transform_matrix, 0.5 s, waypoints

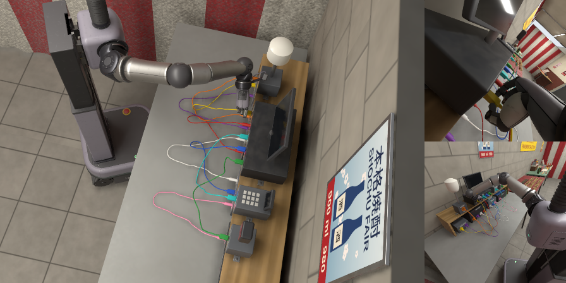R 535 -389 223, 12 -19 -98, -42 -90 12, 4, tips 13 28 90, 15 51 92, 5 38 52, -8 37 47. Base. Camera 67 -1161 1816, 17 39 -91, 96 -26 7
matrix: 0.898 -0.423 0.117 0.535 -0.398 -0.898 -0.187 -0.389 0.184 0.121 -0.975 0.223; gripper: 0.004; thumb: 0.013 0.028 0.090; index: 0.015 0.051 0.092; middle: 0.005 0.038 0.052; ring: -0.008 0.037 0.047
base: 0.000 0.000 0.000

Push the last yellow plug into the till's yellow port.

matrix: 0.912 -0.404 0.070 0.540 -0.366 -0.879 -0.305 -0.395 0.185 0.253 -0.950 0.222; gripper: 0.000; thumb: 0.019 0.053 0.072; index: 0.022 0.025 0.070
